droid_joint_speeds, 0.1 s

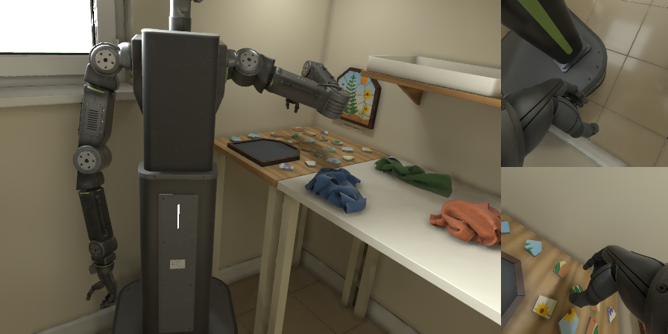R joints -37 68 48 109 85 -67 -15, 403 -482 946, 0 1 -100, 96 28 0, 33, tips 13 9 105, 13 71 106, 5 37 62, -8 34 55, -18 33 50. L joints -7 15 -105 26 -21 -13 35, -64 266 369, -8 60 -80, 6 80 60, 40, tips 13 -13 104, 18 -66 105, 3 -66 106, -10 -66 102, -23 -68 92. Torso joints 692. Base. Camera -1234 24 1335, 91 -19 -37, -18 -98 8

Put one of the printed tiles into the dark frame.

[0.10, 0.22, -0.22, -0.23, 0.13, 0.16, -0.05, 0.71, -0.001, 0.088, 0.001, -0.001, -0.080, -0.005, 0.000, 0.010, -0.015, 0.000, -0.007, -0.016, 0.000, 0.011, -0.015, 0.00, 0.00, 0.01, -0.01, -0.02, 0.01, 0.01, 0.50, 0.000, 0.000, 0.000, 0.000, 0.000, 0.000, 0.000, 0.000, 0.000, 0.000, 0.000, 0.000, 0.000, 0.000, 0.000, 0.000, 0.000, 0.000, 0.00]
